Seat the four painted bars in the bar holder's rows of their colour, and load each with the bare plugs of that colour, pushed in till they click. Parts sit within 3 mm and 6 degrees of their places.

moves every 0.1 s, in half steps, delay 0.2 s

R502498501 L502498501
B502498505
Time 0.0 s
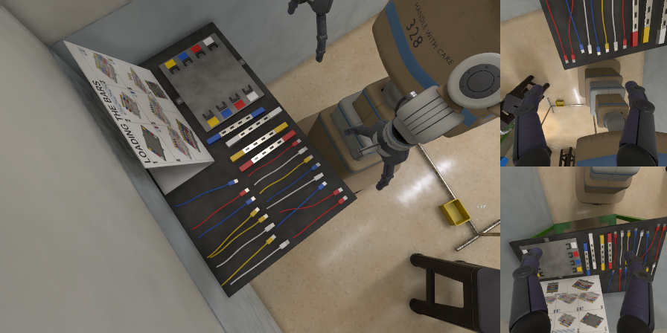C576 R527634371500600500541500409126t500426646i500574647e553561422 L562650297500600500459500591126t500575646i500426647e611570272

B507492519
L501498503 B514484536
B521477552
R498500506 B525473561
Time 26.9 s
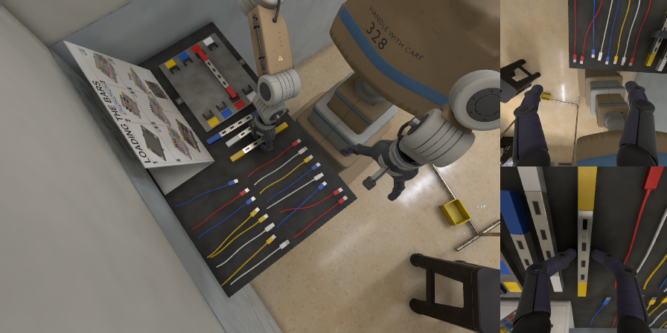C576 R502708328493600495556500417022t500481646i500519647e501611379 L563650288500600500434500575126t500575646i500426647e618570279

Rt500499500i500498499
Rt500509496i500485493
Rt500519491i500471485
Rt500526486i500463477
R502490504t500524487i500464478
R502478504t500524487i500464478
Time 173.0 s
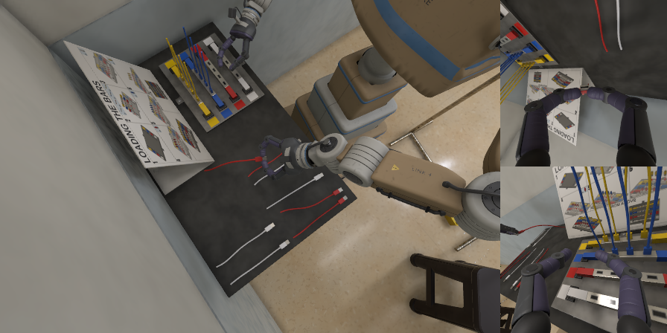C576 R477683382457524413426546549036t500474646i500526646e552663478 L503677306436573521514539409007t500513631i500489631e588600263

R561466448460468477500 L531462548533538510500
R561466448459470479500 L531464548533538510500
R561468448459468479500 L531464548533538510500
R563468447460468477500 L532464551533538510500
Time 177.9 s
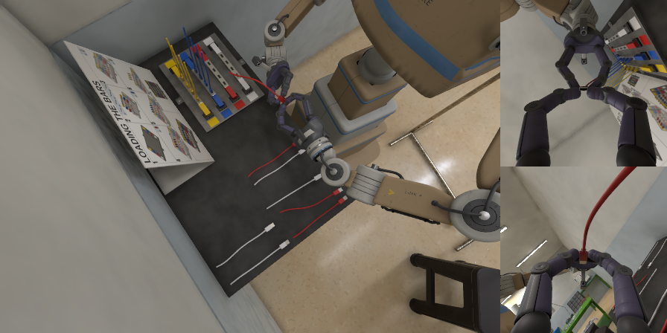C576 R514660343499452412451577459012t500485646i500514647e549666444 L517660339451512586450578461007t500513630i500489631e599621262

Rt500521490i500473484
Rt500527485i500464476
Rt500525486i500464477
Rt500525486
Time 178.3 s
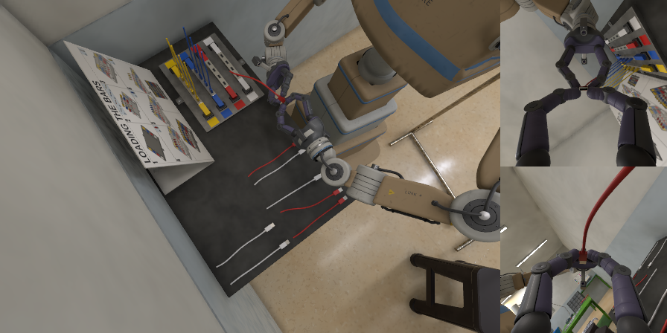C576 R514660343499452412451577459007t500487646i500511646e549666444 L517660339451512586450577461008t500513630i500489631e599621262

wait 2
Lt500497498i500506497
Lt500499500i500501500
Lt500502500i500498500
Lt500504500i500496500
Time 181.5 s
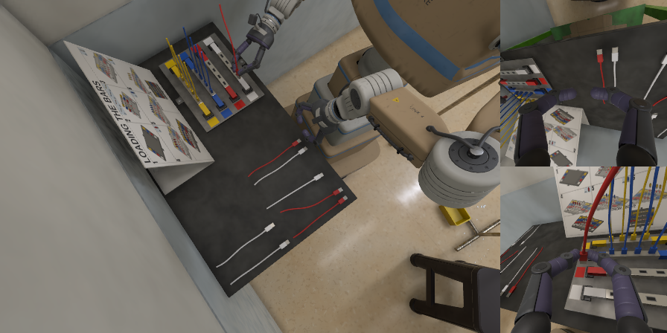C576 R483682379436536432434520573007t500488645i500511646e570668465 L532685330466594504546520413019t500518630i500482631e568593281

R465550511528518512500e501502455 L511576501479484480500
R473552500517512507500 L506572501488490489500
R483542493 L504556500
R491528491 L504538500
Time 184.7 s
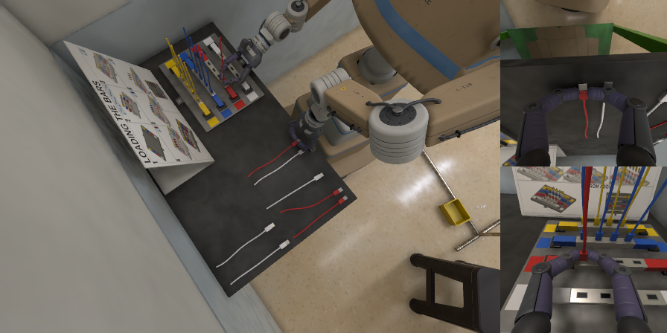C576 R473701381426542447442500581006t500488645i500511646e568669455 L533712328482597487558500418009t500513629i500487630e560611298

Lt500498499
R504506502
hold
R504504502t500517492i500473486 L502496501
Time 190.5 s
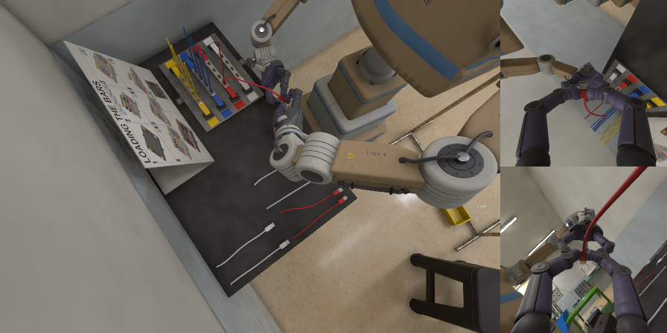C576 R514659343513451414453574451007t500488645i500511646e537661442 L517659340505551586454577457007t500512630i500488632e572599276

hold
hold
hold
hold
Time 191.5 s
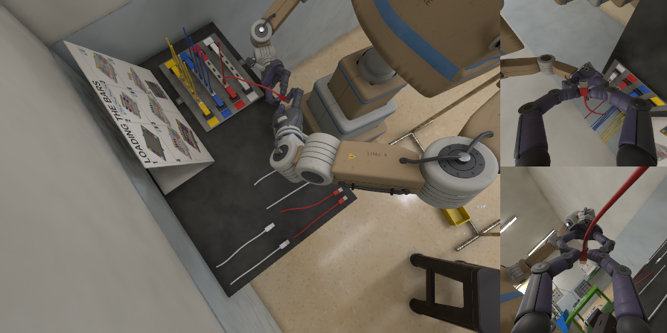C576 R514660344513451414453574451007t500488645i500511646e537661442 L517659339505551586454577456018t500517630i500482631e572599276

R479518550525520513500 L534506457482482495500
R471516551532526517500 L548520455476474494500
R466518552536530521500 L554526452472468492500
R463518553541532521500 L557530451469466491500e569484455
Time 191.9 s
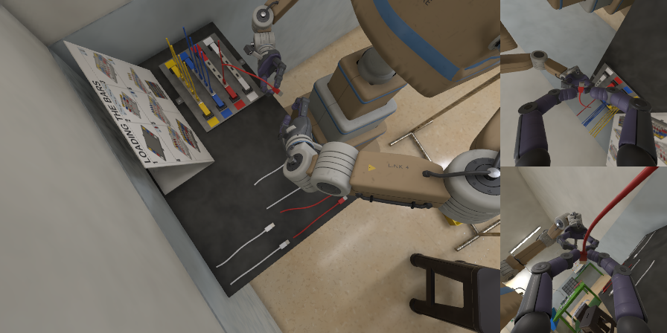C576 R509665354504468405441576471007t500488645i500511646e545665456 L523660329496561579463573442018t500517630i500482631e583595267

R462520557541534521500 L560534450467464490500e568484461
R464520556541532521500 L560534450467464490500e561484469
R462520555543532522500 L561536448467464490500
R464518551541534521500e532494539 L560534450467466490500
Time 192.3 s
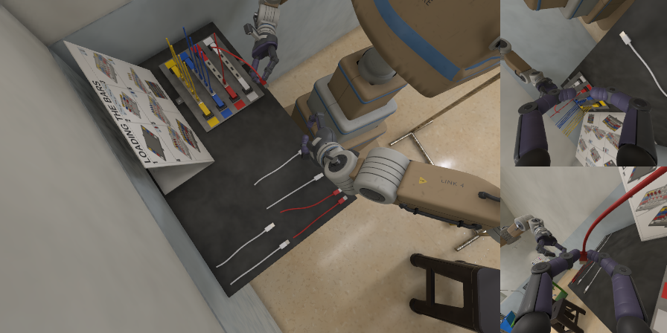C576 R500671366485497401427568509007t500488645i500511646e555666468 L535668318482578560486559420018t500517630i500482631e598592258

R463520553541534521500 L560534450466464491500
R464520551541534521500 L560536450466464491500
R464520551541534521500 L558536449467464490500
R465520550541532521500 L557536451467464490500
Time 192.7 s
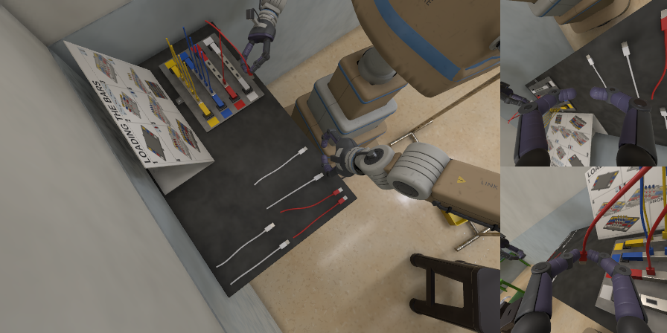C576 R492676377460521411425548545007t500488645i500511646e562665475 L547677306474590535512539409018t500517630i500482631e608592255

R463522550543534522500 L558536449465462489500
R462524548541534521500 L556540453467464490500
R459528544541532521500 L553550455469466491500e464510508
R458538528534526518500 L544558464472472492500
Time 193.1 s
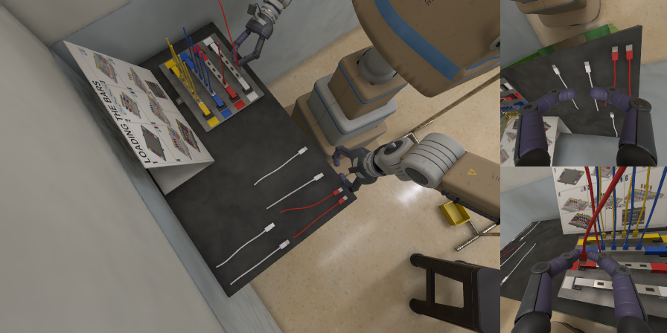C576 R484681386440535428432523569007t500488645i500511646e568666474 L557684296475596509536518408018t500517630i500482631e609592254

R454548506523518512500 L529564475480482494500
R456548489514512507500 L518564487488490496500
R465542482 L510558494
R475530483 L504542500
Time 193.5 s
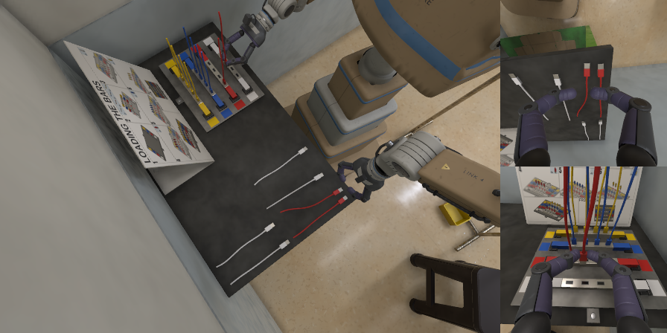C576 R474690391426541447442501582007t500488645i500511646e573668464 L565697288480597490552502414018t500517630i500482631e603597256

R486518488 L501524503e505530503
R492508494 L501512503e510522498
R498502499
hold
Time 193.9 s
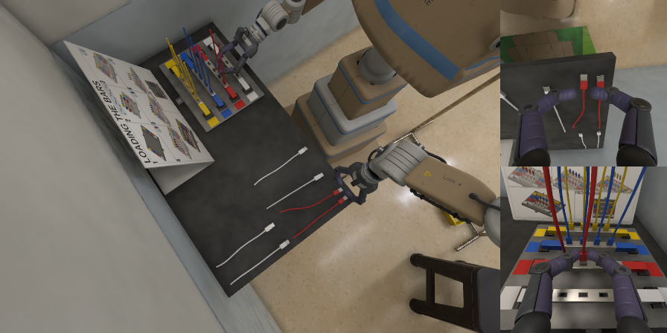C576 R469696388425542449444499583007t500488645i500511646e569669458 L566705287481597488553500415018t500517630i500482631e601605257

L501498503
hold
hold
R500498504499500502500 L501500503
R499500506496500503500 L499506502500502500500
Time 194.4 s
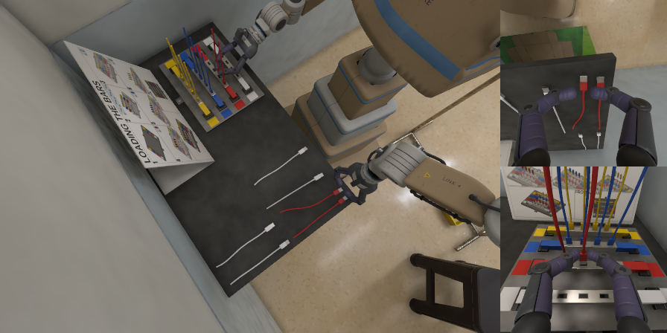C576 R469696388425542449444499583007t500488645i500511646e569669457 L566706287481597488553500415018t500517630i500482631e602606257

R500502504496500503500 L498514499500504500500
R501504503 L498520499500506500500
R501504503 L498520499
R501506503 L497516501500502500500
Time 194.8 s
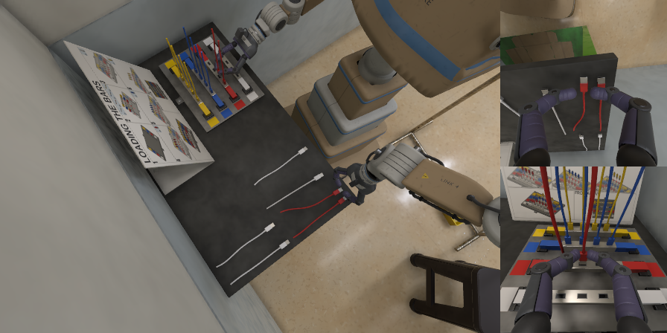C576 R469697388424540449444499583007t500488645i500511646e569669458 L565708287481597489551500414018t500517630i500482631e603608257

R501506503 L499510502
R502506501 L501506503
R502504501
Lt500501501
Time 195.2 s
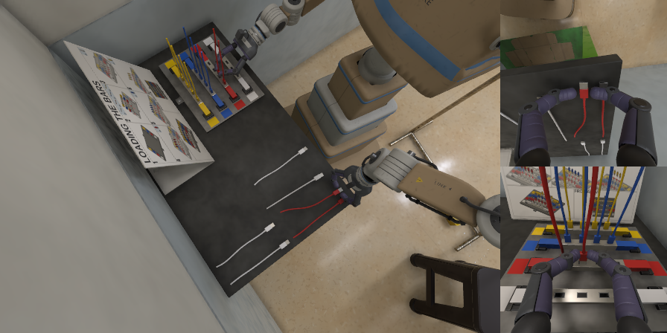C576 R469698388424539449444499583007t500488645i500511646e569669458 L565712287481597489550500413018t500517630i500482631e602610258

hold
Lt500502501
hold
hold
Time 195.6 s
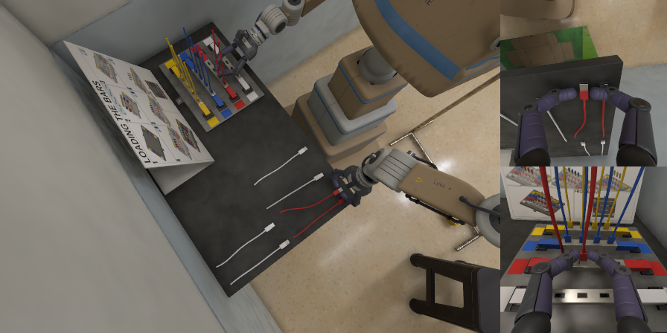C576 R469698388424539449444499583007t500488645i500511646e569669458 L565712287481597489550500413018t500517629i500482631e602610258

R501508503 L502500501t500496501i500505500
R501512503 L502502501
R503516504 Li500505500
R503518504 Lt500498501i500505500
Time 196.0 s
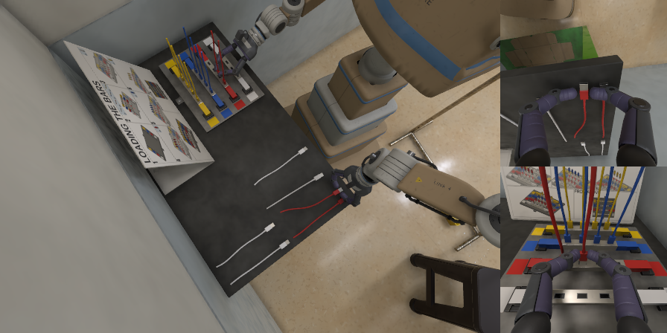C576 R468698388424539448444499583007t500488645i500511646e568669458 L565712287481597489550500413014t500515629i500484631e602610258

R503522504 Lt500503501i500501500
R503524504 Lt500500499i500505497
L499500502
Lt500497499i500505497
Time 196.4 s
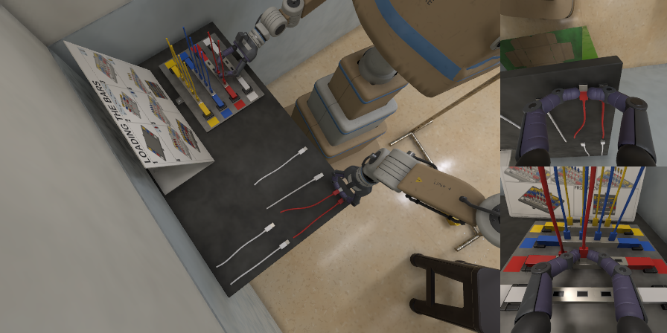C576 R468701388424539448444499583007t500488645i500511646e568669457 L565712287481597489550500413009t500514629i500488631e602610258

Lt500498500i500504498
hold
hold
R504510502
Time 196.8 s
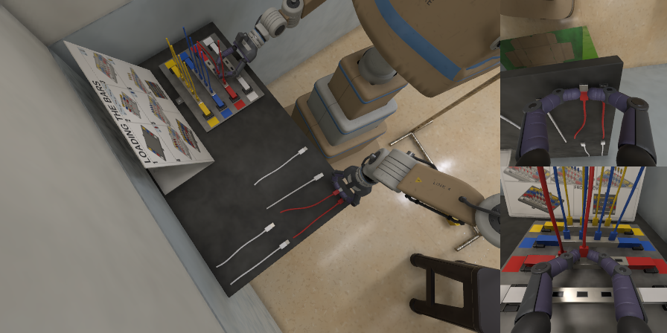C576 R468701388424539448444499583007t500488645i500511646e568669457 L565713287481597489550500413008t500513628i500488630e602610258

R504512502
hold
hold
R504504505t500519491i500470484
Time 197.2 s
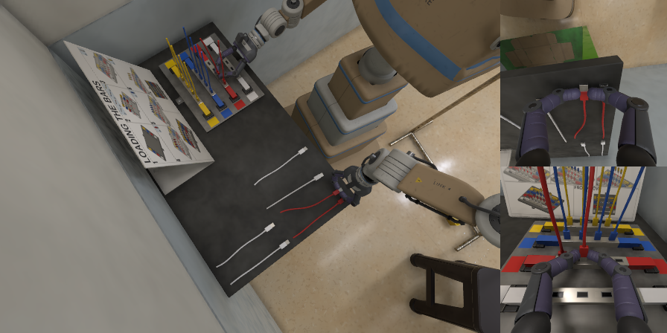C576 R468701388423538448444499583007t500488645i500511646e568669457 L565712287481597489550500413008t500513628i500488630e602610258

R504498505t500507497i500488495
R504498502t500499500i500501500
R502498501t500498500i500502500
R502496501
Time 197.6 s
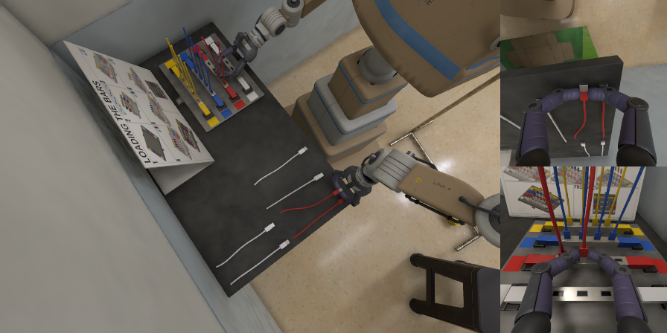C576 R469701388424539449444499583009t500487645i500512646e568669457 L565712287481597489550500413008t500513628i500488630e602610258

R501490503500498500500
R501482503501496498500
R499476502
R500480500499498497500
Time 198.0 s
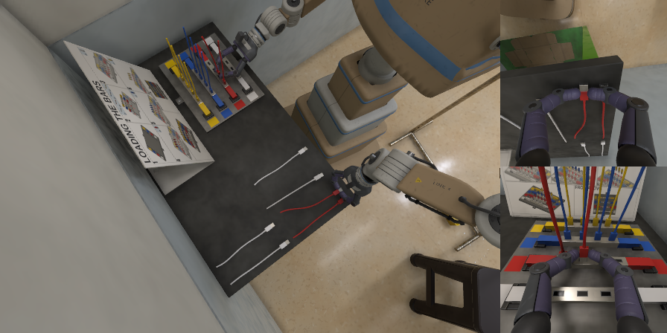C576 R469700388424540448443499582012t500485645i500514646e568669458 L565712287481597489550500413008t500513628i500488630e602610258

R500486500
R499492502
Rt500500499i500499499
R502496501
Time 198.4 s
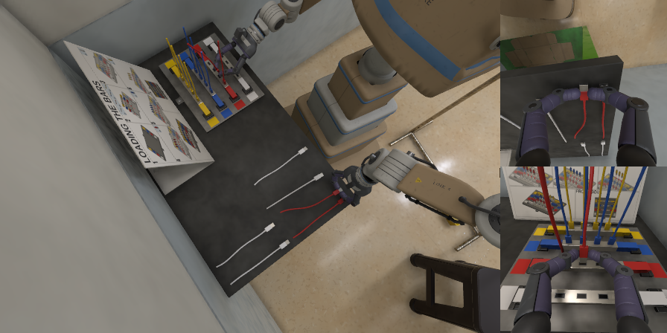C576 R468697388426541447442500582012t500485645i500514646e568669459 L565712287481597489549500413008t500513628i500488630e602610258

hold
hold
Rt500501502i500497501
hold
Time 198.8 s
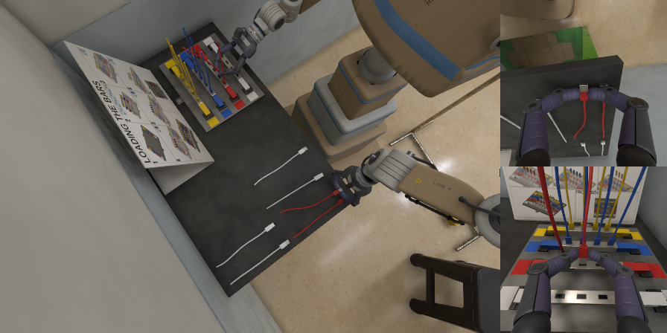C576 R468697388426541447442500581012t500485644i500514646e567669459 L565712287481597489549500413008t500513628i500488630e602610258

Rt500499501i500500501
Rt500507497i500489495
Rt500516492i500476487
Rt500522488i500468480
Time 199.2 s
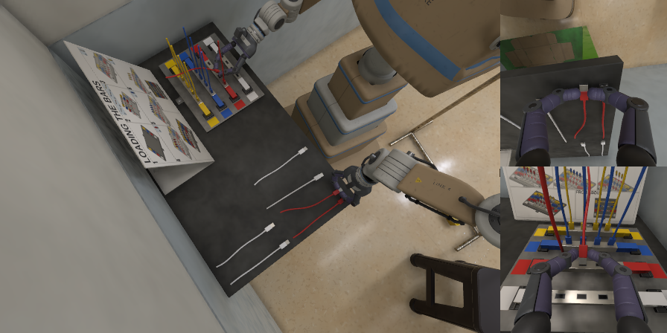C576 R468697388426541447442500581012t500484646i500513647e567669459 L565712287481597489549500413008t500513628i500488630e602610258

Rt500522487i500468480
Rt500524488i500467480
R501500503t500523488
R501504503
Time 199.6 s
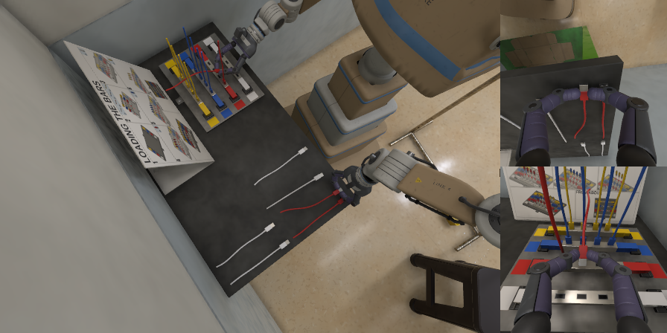C576 R468697388426541447442500581007t500487644i500511645e567669459 L565712287481597489549500413008t500513628i500488630e602610258

R501506503i500466479
R502508501
R502508501
R502508501
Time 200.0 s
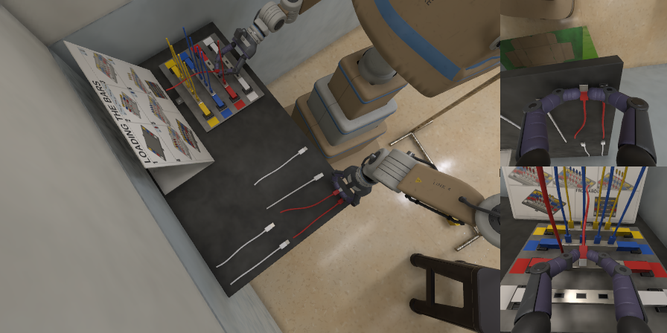C576 R468698388426541447442500581007t500487644i500511645e567669459 L565712287481597489549500413008t500513628i500488630e602610258

R502506501
hold
R501500503
hold
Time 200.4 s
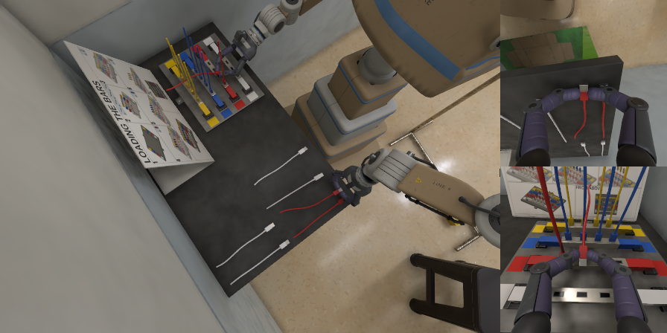C576 R468700388426541447442500581007t500487644i500511645e568669458 L565712287481597489549500413008t500513628i500488630e602610258

hold
hold
hold
hold
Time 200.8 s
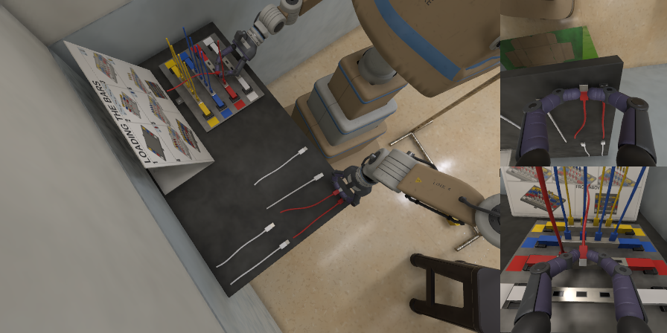C576 R468700388426541447442500581007t500487644i500511645e567669458 L565712287481597489549500413008t500513628i500488630e602610258

hold
R502500501
R502502501
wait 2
R499498502
hold
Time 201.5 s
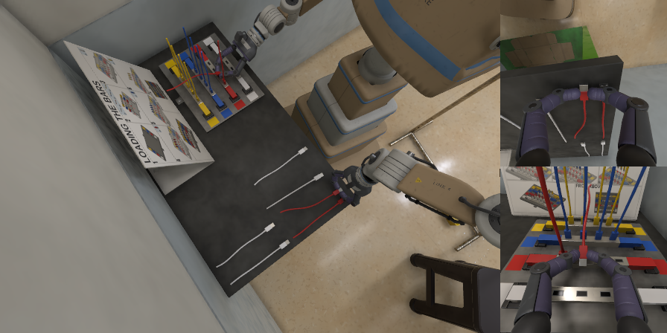C576 R469701388426541447442500581007t500487644i500511645e567669458 L565712287481597489549500413008t500513628i500488630e602610258

hold
Lt500497499i500504499
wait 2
R502498501
R502500501
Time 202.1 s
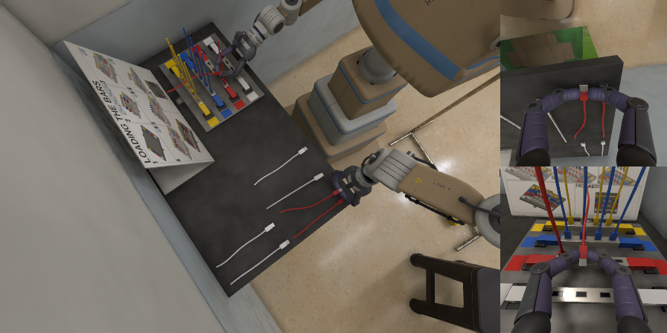C576 R468701388426541447442500581007t500487644i500511645e567669458 L565712287481597489549500413008t500513628i500488630e602610258

R502502501
R502502501
hold
hold
R501498503
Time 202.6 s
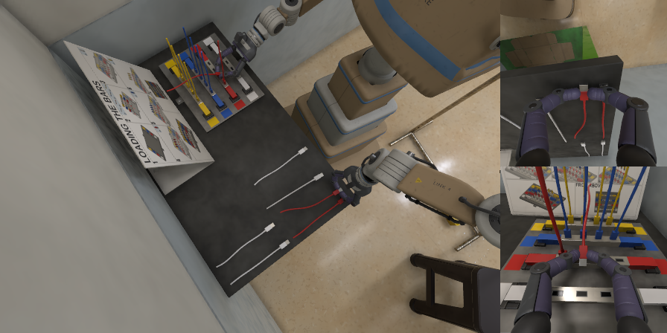C576 R468701388426541447442500581007t500487644i500511645e567669458 L565712287481597489549500413008t500513628i500488630e602610258

hold
R504498505
R510498507
R511498508
R511498510
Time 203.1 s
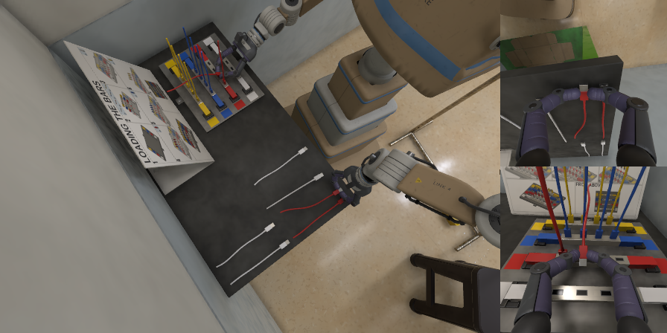C576 R469702388426541447442500581007t500487644i500511645e568669458 L565712287481597489549500413008t500513628i500488630e602610258

R511500510
R510500507
R510500507
R511502508
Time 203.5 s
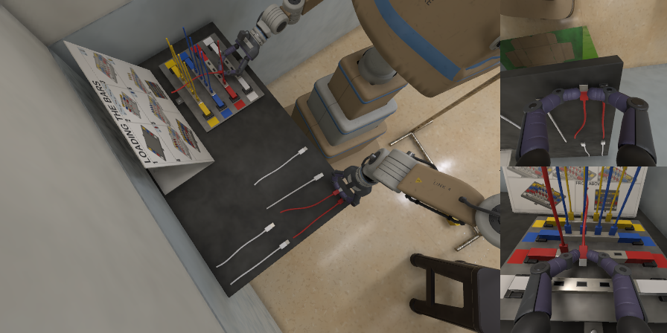C576 R471702390426541447442500581007t500487644i500511645e570669460 L565712287481597489549500413008t500513628i500488630e602610258

R511502508
R510500507
R509500509
R509500509
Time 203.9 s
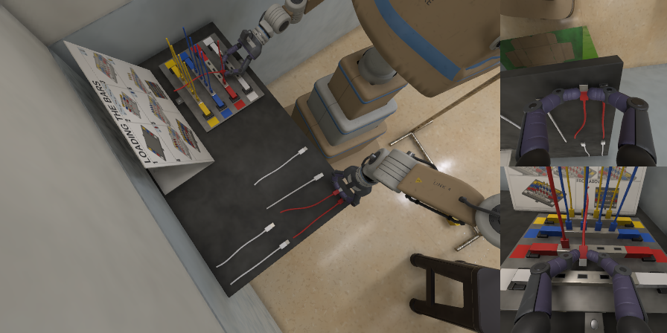C576 R473703391426541447442500581007t500487644i500511645e572669461 L565712287481597489549500413008t500513628i500488630e602610258

R508498506
R507496504i500467480
R504496505
R504496505
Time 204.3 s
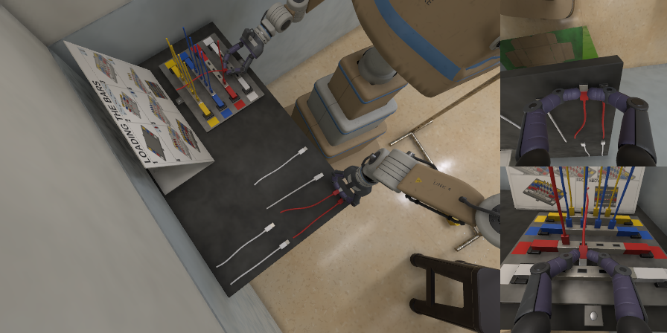C576 R475703393426541447442500581007t500487644i500511645e573668462 L565712287481597489549500413008t500513628i500488630e602610258

R506494505
R506494505
R506496505
R506496505
